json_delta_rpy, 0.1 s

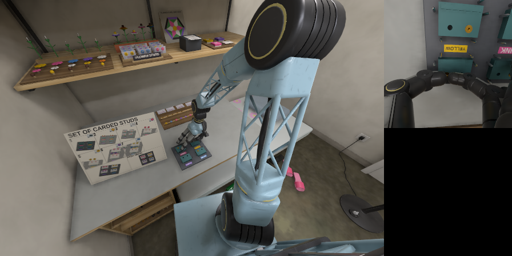R 541 44 809, -3 9 -100, -27 96 9, 0, tips 0 -14 158, 30 116 164, 0 10 160, -30 116 164. Base. Camera 18 186 1496, 67 -15 -72, -22 -98 0

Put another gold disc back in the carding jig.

{"arm": {"grip": 0.01, "thumb": {"thumb_x": 0.0, "thumb_y": -1.7, "thumb_z": 0.2}, "middle": {"middle_x": 0.0, "middle_y": 1.8, "middle_z": 0.2}}}
